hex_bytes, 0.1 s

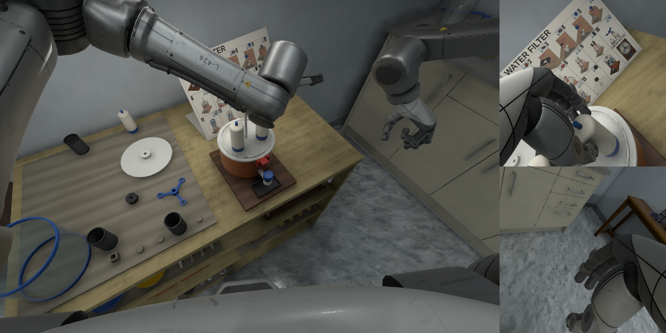R 417 460 406, 0 100 0, 91 0 -42, 42, tips 14 22 134, 26 79 135, 7 80 135, -11 44 71. L 38 428 469, 2 100 0, 35 -1 -93, 35, tips 15 -26 134, 25 -77 135, 7 -78 135, -11 -44 71. Base. Head -6 56. Camera 664, 0 83 56, 100 0 0

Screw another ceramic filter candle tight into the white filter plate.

8008008008008008009838008008008008008008008008008008008007F38018037E9807A01CE38007A47E78028207F48018267EA8008007E5800800800800800
